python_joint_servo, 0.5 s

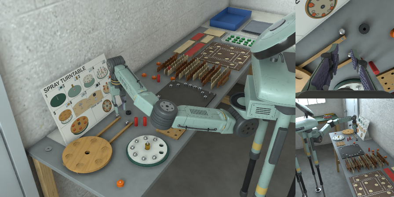R joints -31 104 82 75 -103 -102 8, 805 -89 87, -1 0 -100, -82 -57 1, 28. Torso joints 604. Base. Camera 394 1103 992, 18 -81 -56, -98 -21 -1
arm.servo_j([-0.533, 1.820, 1.431, 1.316, -1.794, -1.772, 0.144])
arm.gripper.move(0.028)
torso.move(0.604)
base.move(0.000, 0.000, 0.000)

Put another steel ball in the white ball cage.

arm.servo_j([-0.435, 1.760, 1.484, 1.220, -1.727, -1.716, 0.249])
torso.move(0.605)
